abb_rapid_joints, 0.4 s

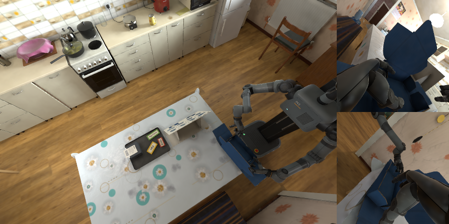R joints 24 43 -19 116 76 -76 -55, 544 -122 137, 33 9 -94, -7 99 7, 68, tips 17 -11 122, 29 103 124, 6 44 75, -13 40 67. L joints 0 22 -1 101 92 -49 22, 562 141 78, 3 -99 -11, -99 -4 10, 45, tips 17 -5 123, 27 -89 125, 6 -44 75, -13 -40 67. Torso joints 595. Base. Camera 1182 35 1403, -13 -43 -89, -90 42 -7
T_ROB_R: MoveAbsJ [24.2,42.6,-18.8,116.1,75.8,-76.1,-55.3], vmax, fine, tool0;
T_ROB_R: g_MoveTo 67.9;
T_ROB_R: Set_thumb [16.7,-11.3,122.2];
T_ROB_R: Set_index [28.7,102.6,124.5];
T_ROB_R: Set_middle [5.6,43.5,74.9];
T_ROB_R: Set_ring [-13.1,40.5,67.1];
T_ROB_L: MoveAbsJ [0.0,21.7,-1.1,101.0,91.5,-49.2,21.9], vmax, fine, tool0;
T_ROB_L: g_MoveTo 45.4;
T_ROB_L: Set_thumb [17.0,-4.7,123.1];
T_ROB_L: Set_index [27.4,-89.1,125.2];
T_ROB_L: Set_middle [5.6,-44.1,74.5];
T_ROB_L: Set_ring [-13.1,-40.4,67.0];
Set_torso [594.7];
Set_base [0.0,0.0,0.0];

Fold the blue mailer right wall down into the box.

T_ROB_R: MoveAbsJ [11.7,45.0,-15.6,123.9,69.0,-65.5,-64.7], vmax, fine, tool0;
T_ROB_R: g_MoveTo 47.2;
T_ROB_R: Set_thumb [16.7,2.1,123.7];
T_ROB_R: Set_index [26.6,86.9,124.9];
T_ROB_R: Set_middle [5.6,44.3,74.6];
T_ROB_R: Set_ring [-13.1,40.1,67.0];
T_ROB_L: MoveAbsJ [0.6,21.3,-0.9,98.4,92.6,-50.0,19.9], vmax, fine, tool0;
T_ROB_L: g_MoveTo 50.7;
T_ROB_L: Set_thumb [8.0,-1.3,121.7];
T_ROB_L: Set_index [27.6,-93.2,124.6];
T_ROB_L: Set_middle [5.6,-43.2,74.6];
T_ROB_L: Set_ring [-13.1,-40.4,67.1];
